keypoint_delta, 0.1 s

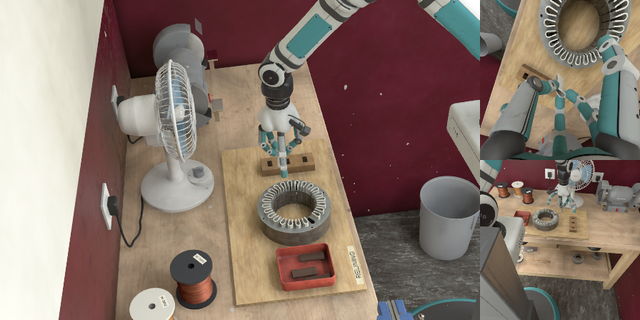R 9 1126 1301, 0 100 0, -97 0 26, 17, tips 0 -16 146, 90 -29 145, 11 14 147, -10 13 147, -99 -32 141. Camera 1288, -6 66 75, 100 9 0

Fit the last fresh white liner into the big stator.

R512501471486499511514499484t500507497i500500500m495495497r504495497l499500500
